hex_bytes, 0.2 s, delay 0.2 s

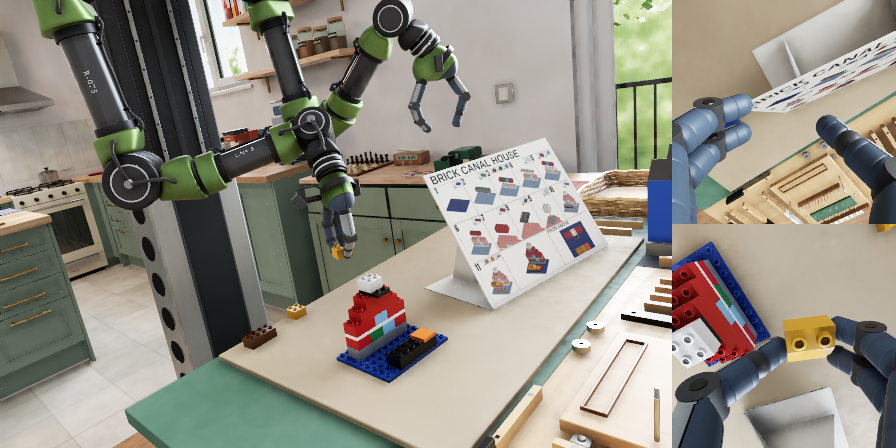R -30 287 886, -1 100 4, -34 -5 94, 26, tips 0 -5 144, 12 38 147, -12 38 147. L 208 91 1039, 0 100 0, 100 0 4, 46, tips 0 32 146, 12 -30 146, -12 -31 147. Base. Camera 467, -4 25 97, 99 17 0

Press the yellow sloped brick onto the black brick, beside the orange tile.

7C25AE7EF7FF7FA71AEA38008008008008008008008008007FD804802800800800A39800800800800800800800800800800800800
